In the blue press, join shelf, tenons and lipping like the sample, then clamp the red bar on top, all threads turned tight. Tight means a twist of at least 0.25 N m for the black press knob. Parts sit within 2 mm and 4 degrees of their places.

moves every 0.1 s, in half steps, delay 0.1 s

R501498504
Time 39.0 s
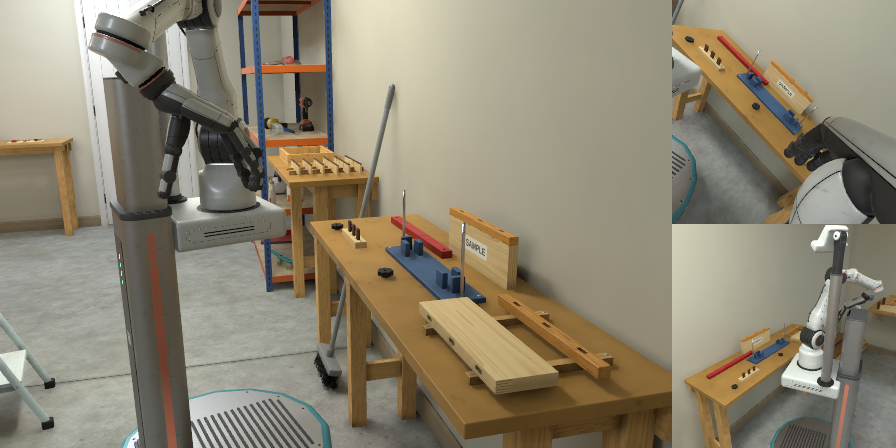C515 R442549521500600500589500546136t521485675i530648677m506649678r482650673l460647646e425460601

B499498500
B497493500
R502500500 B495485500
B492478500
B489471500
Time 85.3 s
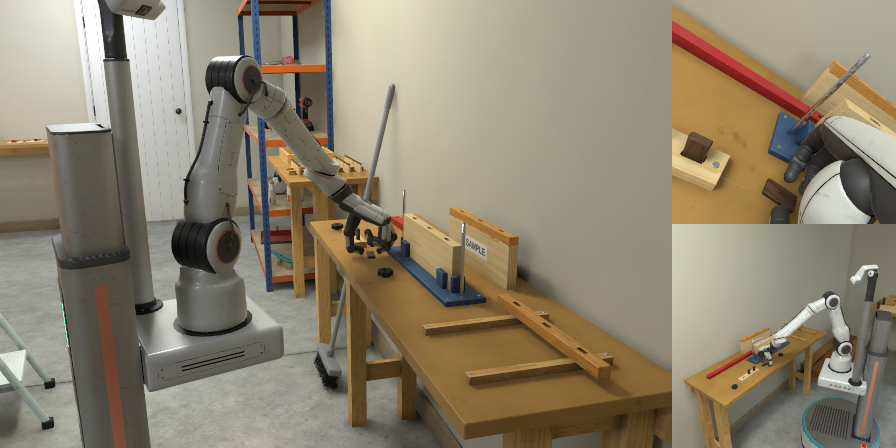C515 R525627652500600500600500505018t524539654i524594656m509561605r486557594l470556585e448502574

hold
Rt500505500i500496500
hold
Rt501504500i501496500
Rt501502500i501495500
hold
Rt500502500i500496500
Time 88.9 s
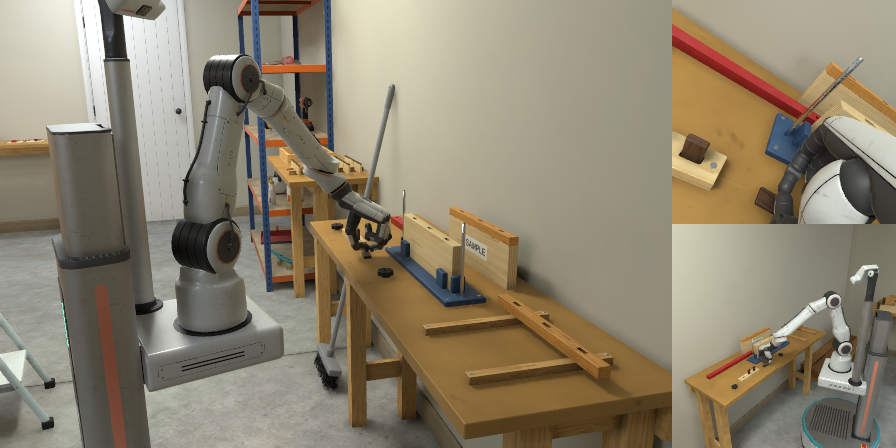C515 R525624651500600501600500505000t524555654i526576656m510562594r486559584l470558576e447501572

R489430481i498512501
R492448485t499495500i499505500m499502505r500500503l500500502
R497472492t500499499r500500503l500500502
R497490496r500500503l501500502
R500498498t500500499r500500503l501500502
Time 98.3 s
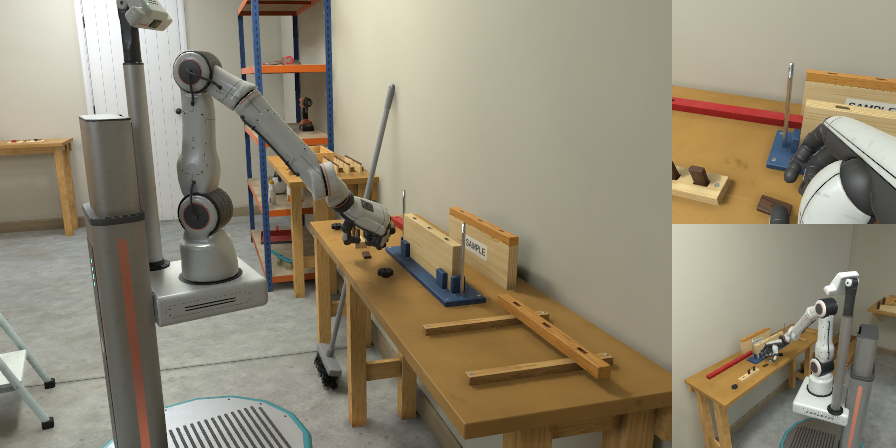C515 R523618651495587550599500511018t524539654i524594656m508561605r486557594l470555585e417497626

hold
R498502502
hold
R500500500
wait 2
R500514498
R501528496
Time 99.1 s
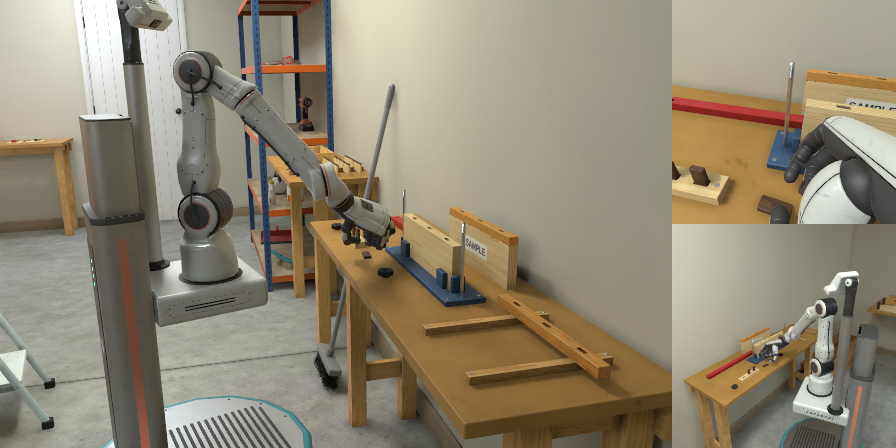C515 R523618651495587550599500511018t524539654i524594656m508561605r486557594l470555585e417497626

R501534496502500500500
R499532496
R498524498500500500500
R498516500
R498508500
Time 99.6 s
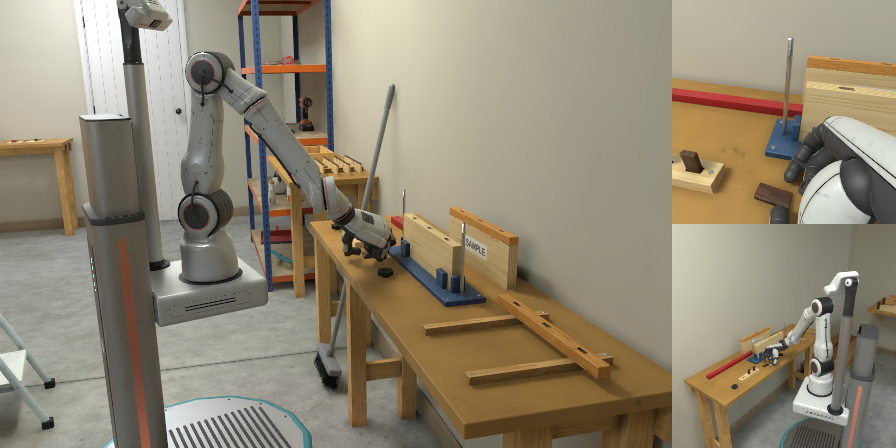C515 R523626650494586550599500511018t524539654i524594656m508561605r486557594l470555585e425498624

R498504500
R500502500
hold
hold
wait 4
R500502500
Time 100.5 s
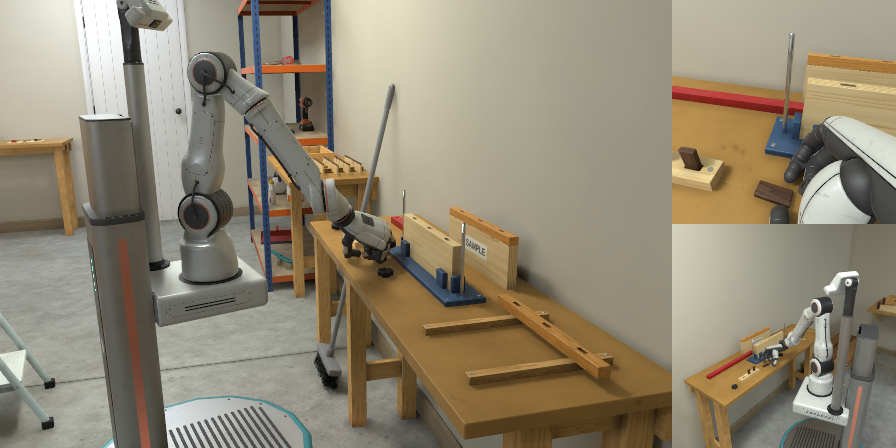C515 R523628650495586550599500511018t524539654i524594656m508561605r486557594l470555585e427498624

hold
R498502500
hold
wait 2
Rt500505500i500495500
hold
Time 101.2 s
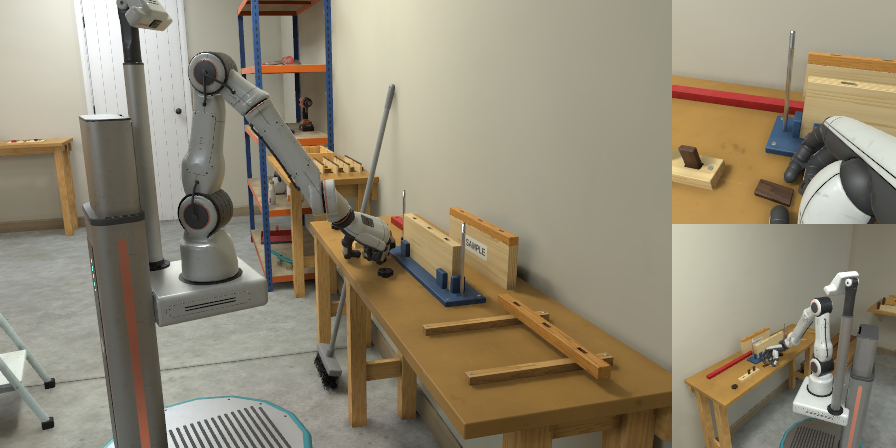C515 R523628650495586550599500511018t524539654i524594656m508561605r486557594l470555585e427498624

Ri501495500
Ri501495500
Rt500501500i500495500
Rt500502500i500495500
Rt500503500i500495500
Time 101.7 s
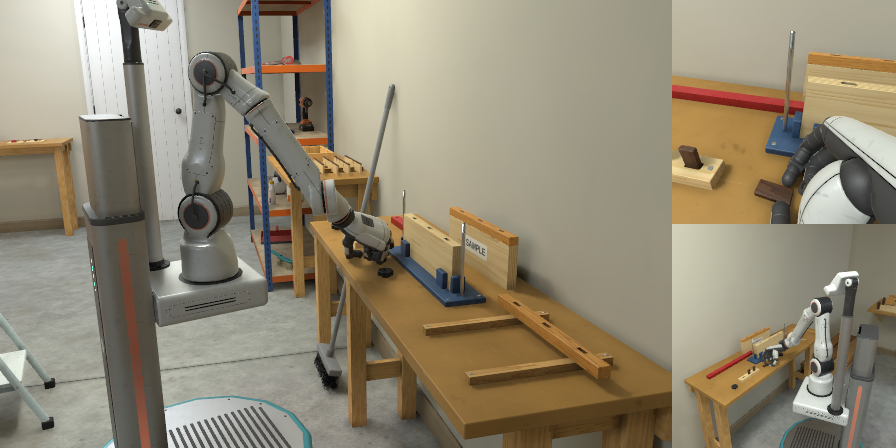C515 R523628650495586550599500511009t524544654i525588657m508561605r486557594l470555585e427498624

Rt500504500i501494499
Rt500504500i501494499
Rt500499500i500499499
Rt500502498i500497498m500501499r500500498l500500499
R500502500t501504497i501496497m501500495r500500496l501500496
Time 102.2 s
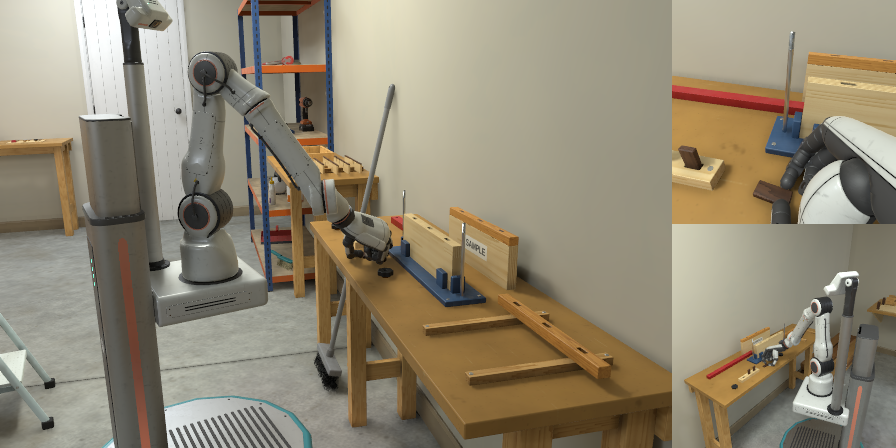C515 R523628650495586550599500511005t524546655i526583657m508561605r486557594l470555585e427498624

Rt501504498i501496498r500500496
Rt501505499i501495499m500500495r500500496l501501496
Ri500496499m500500496r500500496l501501496
Rt500504499i500497499m500500496r500500496
Rt500505498m500500496r500501496l500501497
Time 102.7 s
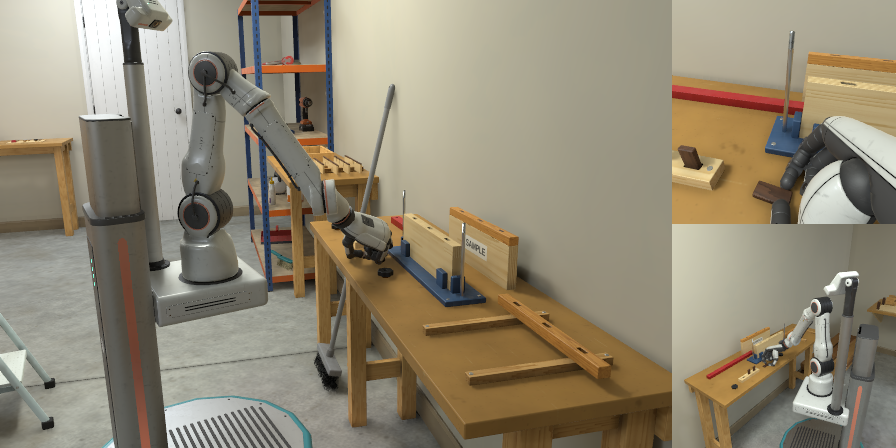C515 R523628650495586550599500511005t524546655i526583657m509562598r486557588l470556579e427498624

Ri501496498m500500496r500501496l500501497
Rm500500496r500501496l500501497
Rm500501496l500501497
Rr499501497
Rm500502498r499502498l500501498
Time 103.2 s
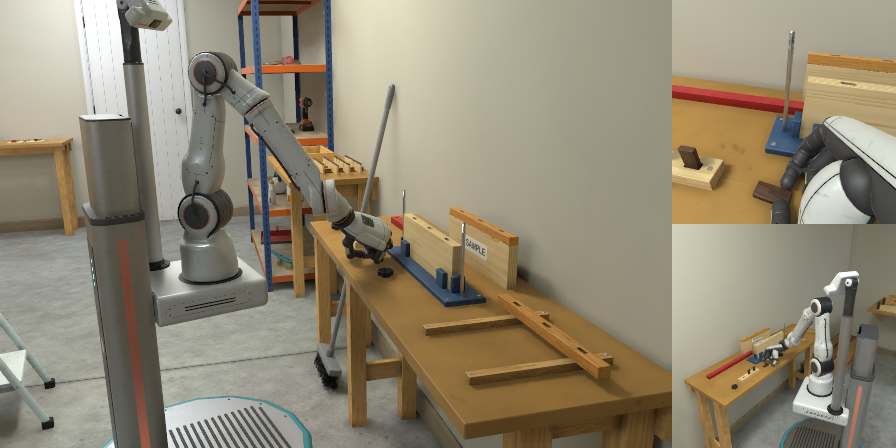C515 R523628650495586550599500511006t524546655i526583657m509562592r486558582l470558574e427498624

hold
R500496500
R500488500m500500499r500502499
R500480500t501505498i500497499
R500476500496500501500t501503499i500498500m500500502r500501501l501500501
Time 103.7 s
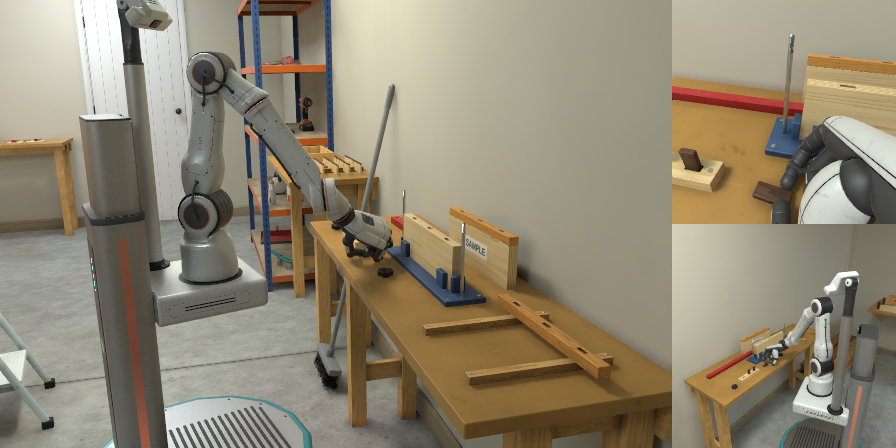C515 R523627650495586550599500511006t524546655i526583657m509564589r486560580l469559572e426498624

R500474500490500499500m500499504r500499503l501499503
R500472500482500498500i500498499m500499505r500499504l501499504
R499472496472500500500i500497499m500499504
R501472490466502501500t500504498i500497498m500500502
R502476486467502498500i501496498m500500499r500500499
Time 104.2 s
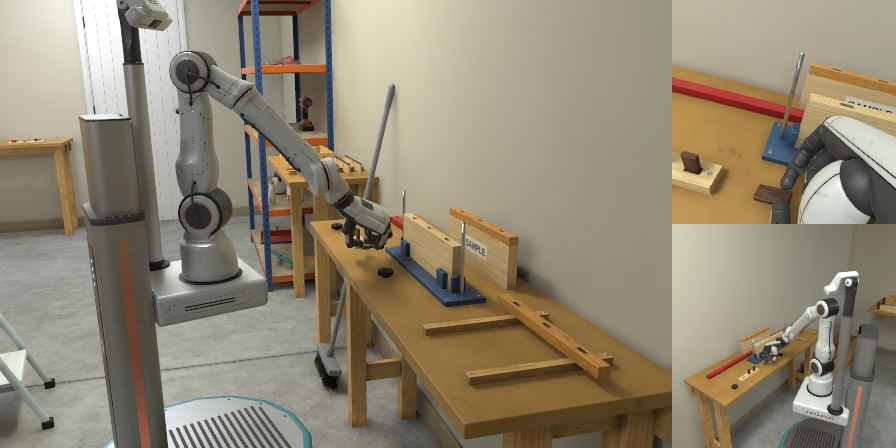C515 R523620649495594535599502510006t525546655i525583658m509562594r486560584l469558576e415497626

R502484488471502498500r500500498l500500499
R501490490474502500500t500505498i501495497m500501497r500501497l500501498
R501490492476500499500m500501497r499501497l500501497
R501492492478500499500m500501497r499501497
R499494490478502501500i501495498
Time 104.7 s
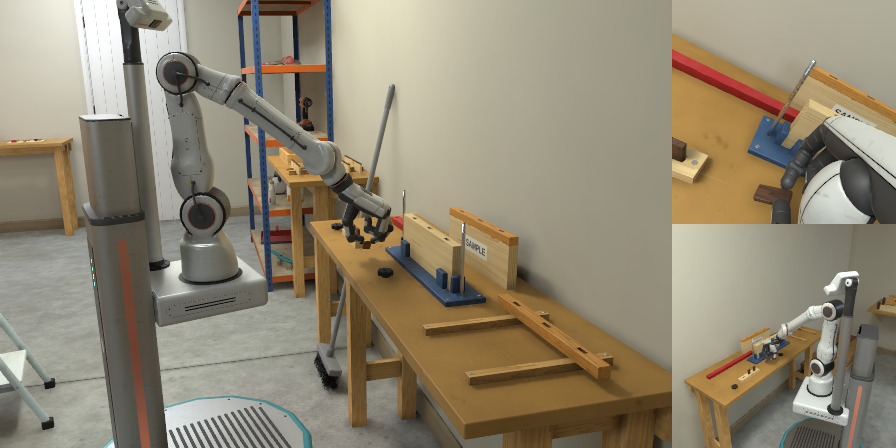C515 R523617644496599510600503508006t524546654i525583657m509564591r486560581l469559574e406498626

R499492490478502501500
R501492492476500499500
R499494492474500500500
R499496490472502500500
R498496486470502500500
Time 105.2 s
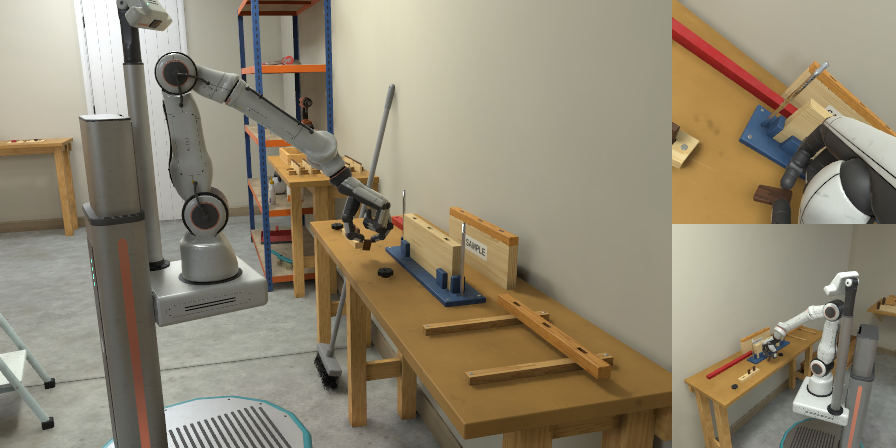C515 R523615641497599488600504506006t524546654i526583657m509564590r485560580l469559573e405498624

R500494486465502499500
R500494486462502499500
R498494486462502499500
R498496484462502499500
R498498482462502499500
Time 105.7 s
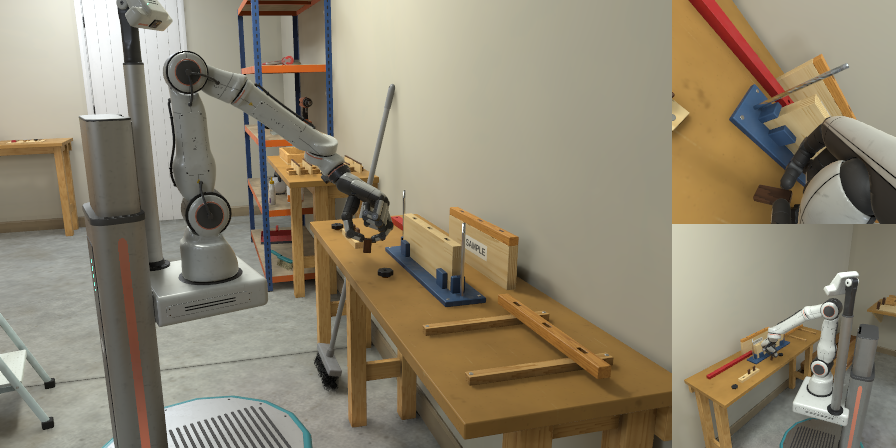C515 R523613635497590457600504502006t524546654i526583657m509564590r485560580l469559573e410497624

R498500482462502501500
R496500482464502501500
R495500480464504499500
R495504476464504499500
R494510475462502501500
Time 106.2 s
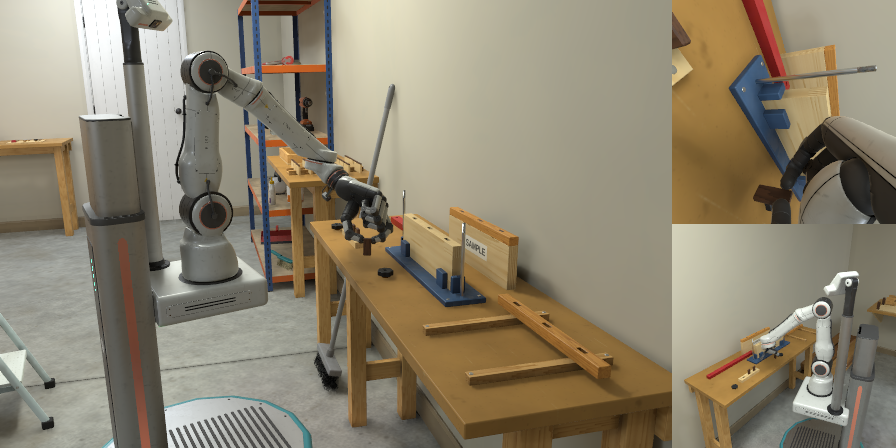C515 R522611629497570429600502498006t524546654i526583657m509564590r485560580l469559573e421497629

R495518478466502503500
R496524488472502502500
R495522495480500501500
R498512498490500499500
hold
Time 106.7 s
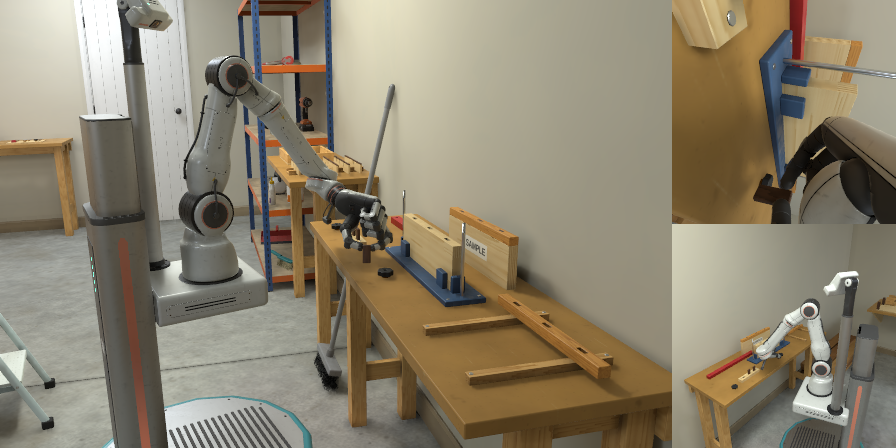C515 R522615625496551414600502496006t524546654i526583657m509564590r485560580l469559573e434500639

R498500498t500503499i500496498
Rt500502499i500497498m500499502r500500502l501500501
R500500498504500501500m500499504r500499503l501499503
R500498498510500501500m500499505r500499504
R499498496518500500500r500499503l501499503
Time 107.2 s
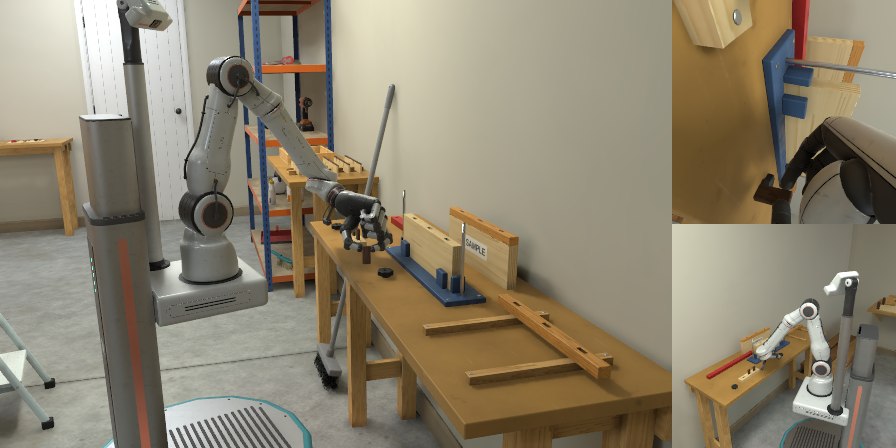C515 R522615625496552415600502496006t524546654i525583657m509563593r486560582l469558575e435500640

R497502496524500501500
R497504496526502500500
R499504496524502499500
R500504498518500500500
R500506498t501504499
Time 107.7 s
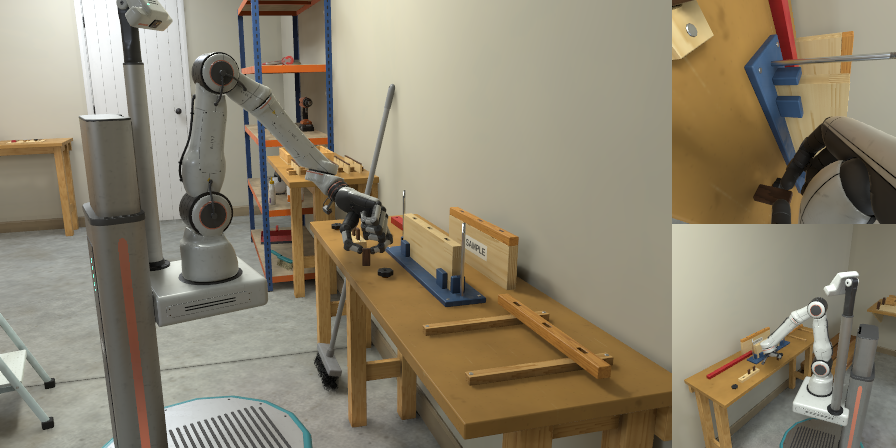C515 R521617625495568427600503495006t524546654i525583657m509562595r486559585l469557577e427498633

R500506500t500503499i500498499
R498506500m500500501
R498504498r500500501
hold
hold
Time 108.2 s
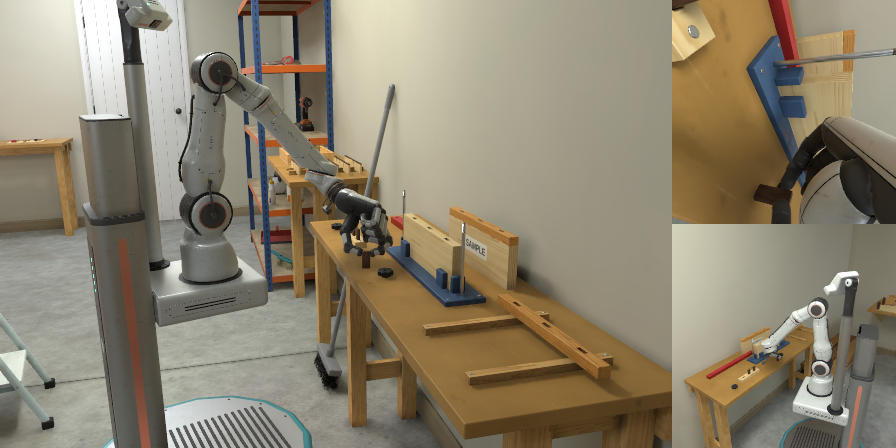C515 R521619625495570429600503496006t524546654i525583657m509562596r486559585l469557577e426498632

R500498500
hold
hold
R500500498
hold
hold
R500500500
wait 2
Rt500501499i500498499
Rt500501500i500499500
Rt500499500i500501500
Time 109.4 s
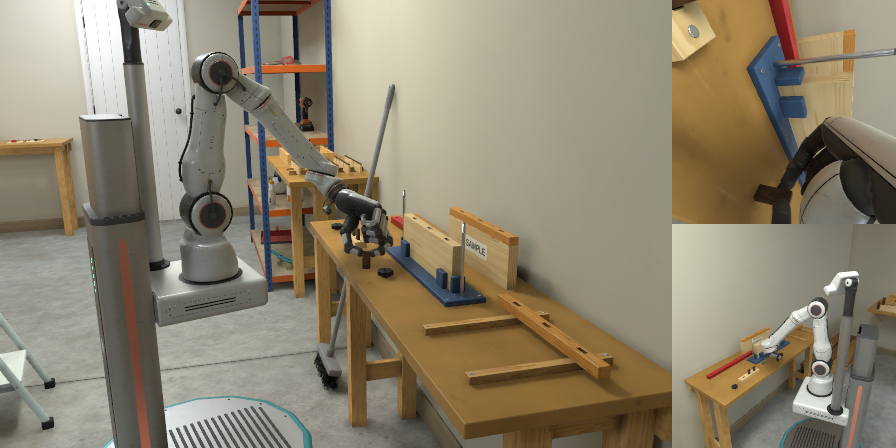C515 R522619625495570429600503496006t524546654i525583657m509562596r486559586l469557577e426498632

Rt500498500i500502500
Rt500497500i500503500
Rt500493500i499508500m500500503r500500503l500499502
Rt499488502i498513499m500499507r500498504
Rt499489500i498513499m499499507r500497505l500500504
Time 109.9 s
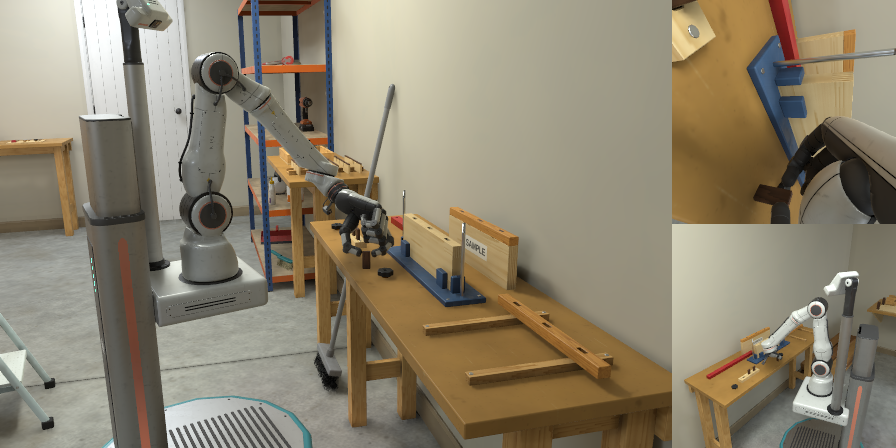C515 R522619625495570429600503496014t524541654i525590657m509562598r486559587l469557578e426498632

Rt500494500m499500506r500498504l501500502
Rr500500503l501500502
Rr500501502l501500502
Rr500501502l500500502
hold
Rr500500501l500499501
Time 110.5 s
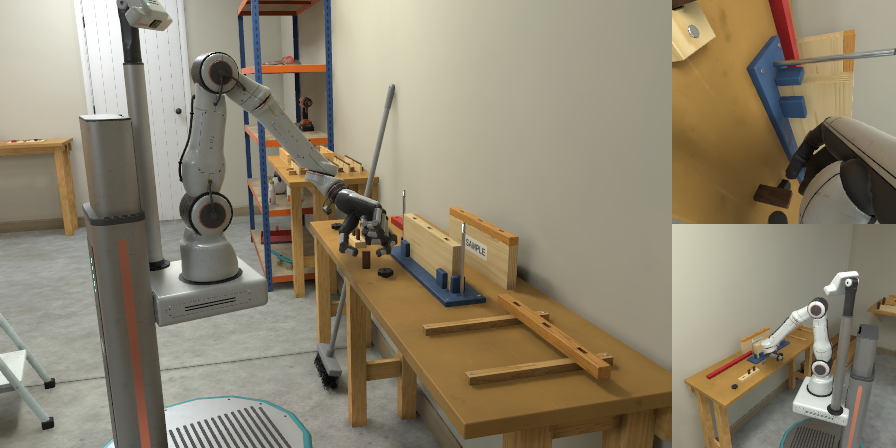C515 R522619625495570429600503496027t524533655i523600656m508562605r486557593l469557583e426498632

Rl501499501
Rl501499501
R498496498
R498494498
R500490500
R500486500
R500482500
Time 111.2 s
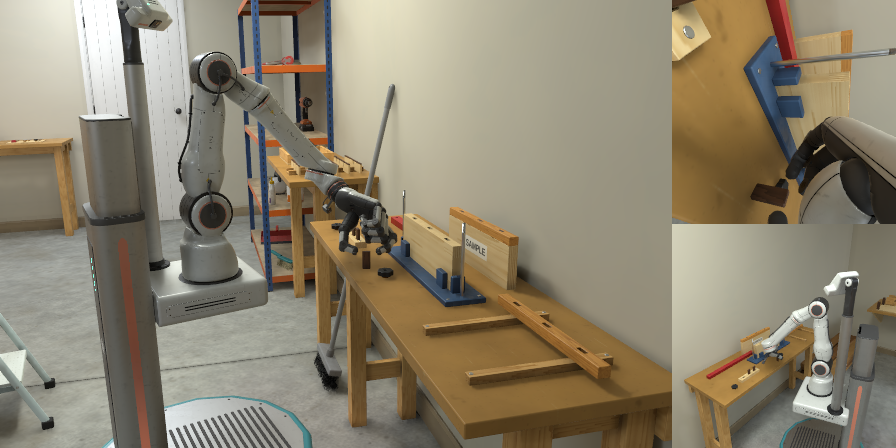C515 R522618625495570429600503496027t524533655i523600656m508562605r486557594l470555584e425498632

R500476500
R500470498
R500466498
R500472498
R500484500
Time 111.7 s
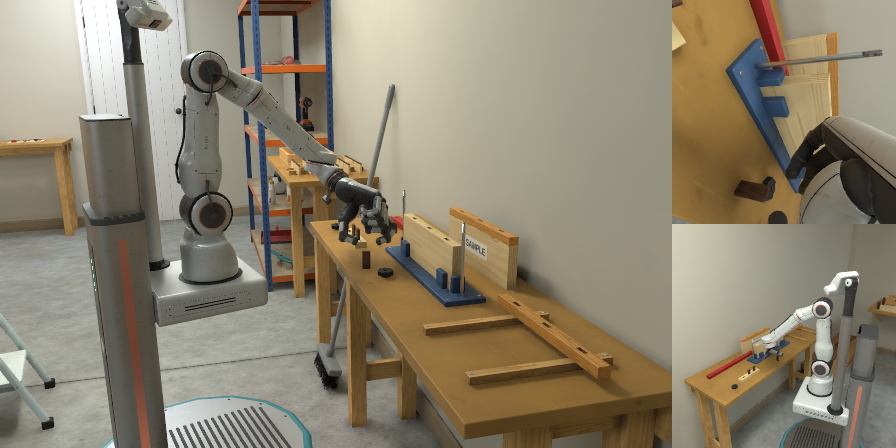C515 R521610625495570429600503496027t524533655i523600656m508562605r486557594l470555584e420497629

hold
hold
R500490500
R500482498
R498486498
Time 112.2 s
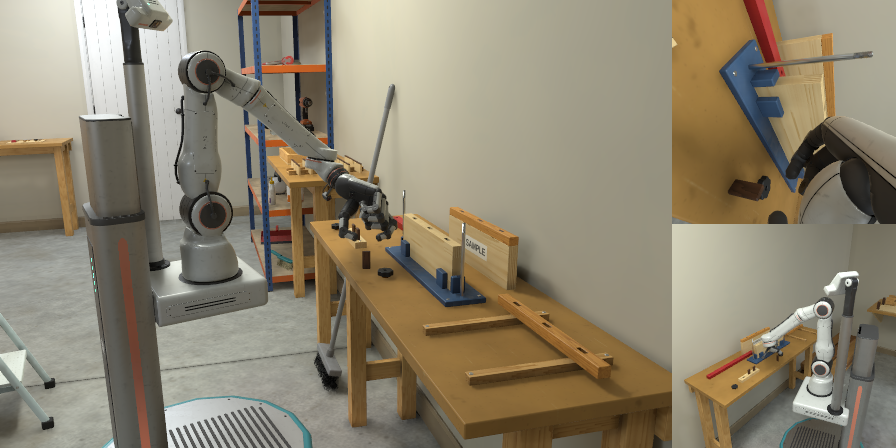C515 R522608625495570429600503496027t524533655i523600656m508562605r486557594l470555584e419497628

hold
hold
hold
R500498500t500499501i500502503
Rt500492511i498511514
Rt500477521i497529521
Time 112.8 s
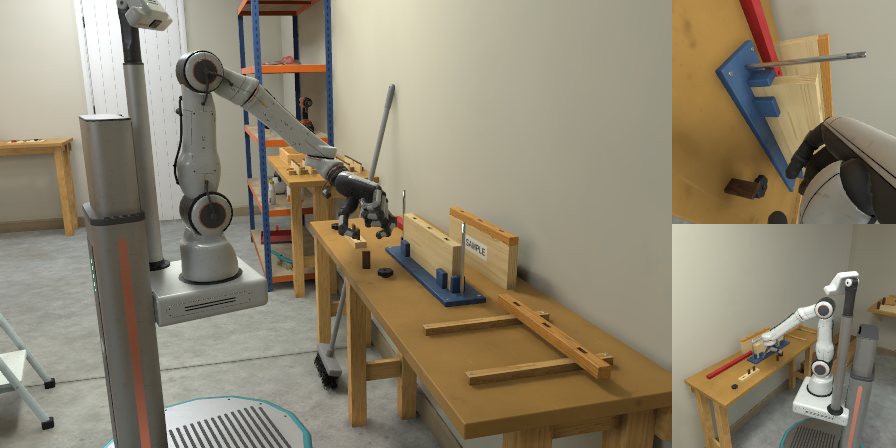C515 R521607625495570429600503496029t524532656i523602658m508562605r486557594l470555584e418497628

Rt502465520i498539516
Rt500462508i500532505
Rt497475500i501514500
Ri501506499
Rt498496499
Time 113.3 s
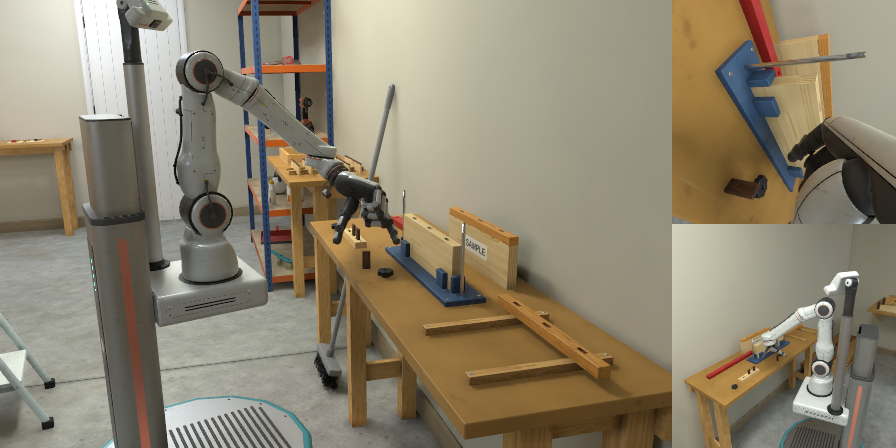C515 R521607625495570429600503496096t523486676i521646677m508562605r486557594l470555584e418497628

hold
hold
R504498499505492503500t500509502i500489502
R508496501509482507500t500515502i500483502
R510494501511474509500t500516501i500484501
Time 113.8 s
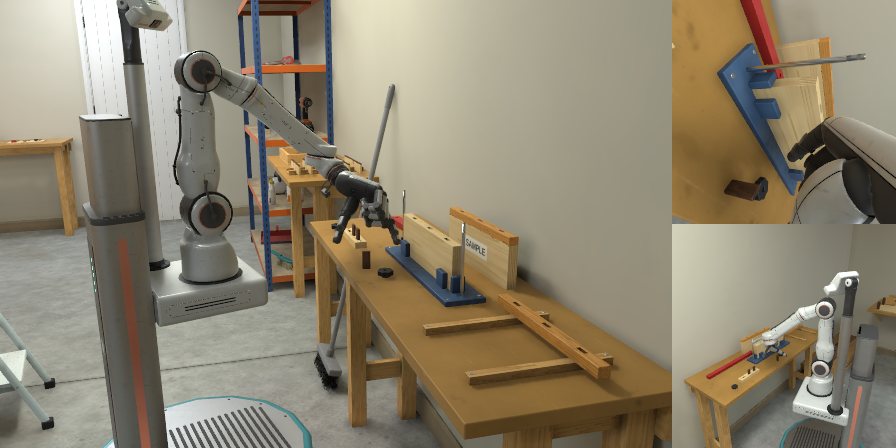C515 R522607625497571430600505500091t522489676i521641678m508562605r486557594l470555584e417497627

R512494500514470510500t500511500i500488500
R510494499516470512500t500509499i500489500
R508494499516470512500t500511500i500488500
R508494501516468512500t500511500i500488500
R508496499516470512500t500512500i500488500
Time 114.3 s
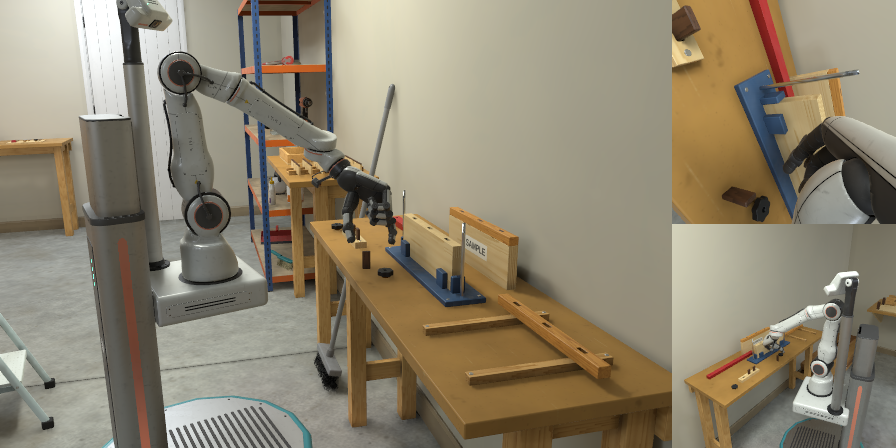C515 R526606626506579440594515530060t522510677i522619678m508562605r486557594l470555584e406498623

R506494497516474510500t500510500i500488500
R504494497515476508500t500510500i500488500
R504496499513476508500t500510500i500488500
R502498498511478509500t500510500i500488500
R502498498511478509500t500510500i500495500
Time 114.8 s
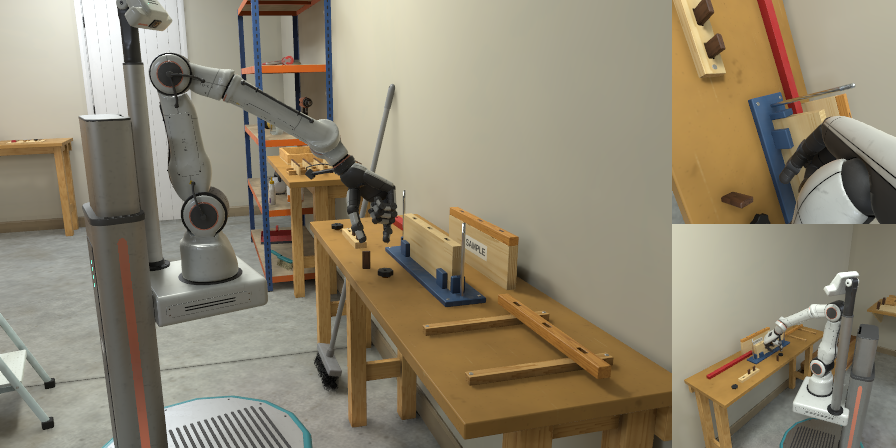C515 R527605626513587452582518554034t522526677i522601678m508562605r486557594l470555584e402498625

R500498498512478511500t500511500i500495500m500500501
R500498498512476511500t500503499i500495499m501500500
R498498498514476510500t500511497i501483496m500500497r500500497l500500498
R497498496514472512500t499503500i499499500m500500501r499500500l500500501
R495498497514470514500t500506499i500496499m499500500r500500499l501500500
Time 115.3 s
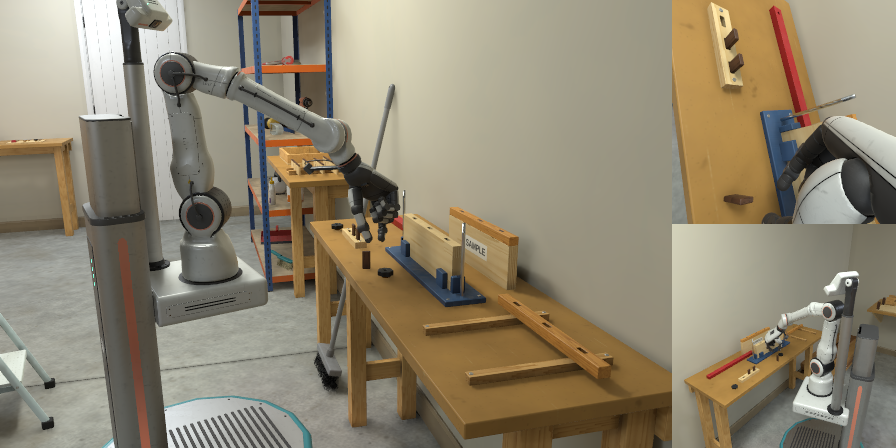C515 R527605626514592465566518573014t522539675i522586676m509562603r486557593l470556583e405498627

R495498497516470514500t501514497i501490497m500500497r500501497l501501497
R494498497516468514500t500498501i500503501m500500501r500500501l501500500
R491500495516468514500i499509502
R489500495514470516500t499491503l500500502
R487500496514470516500l500500501
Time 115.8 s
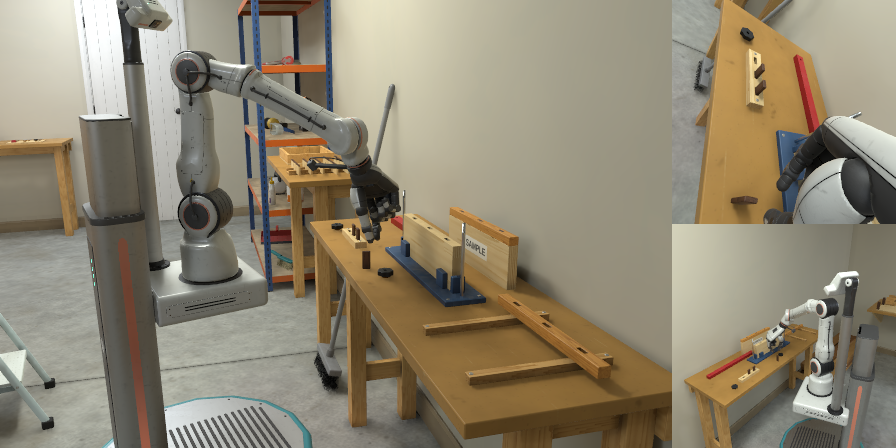C515 R526604626512598482539512591015t521540676i522592678m509562606r486557594l470555584e416497626

R485502494514468514500
R485502494514468516500m499500500
R485502494514470516500
R485504496512476513500
R488504498508482511500
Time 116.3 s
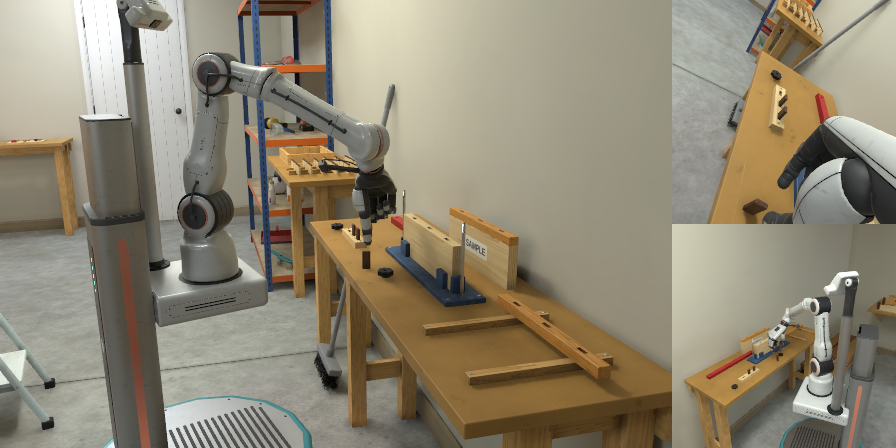C515 R522604626504600498510502600018t521539677i522594678m508562606r486557594l470556585e430499622

R492502499
Ri501500500
R496500501500500502500
hold
hold
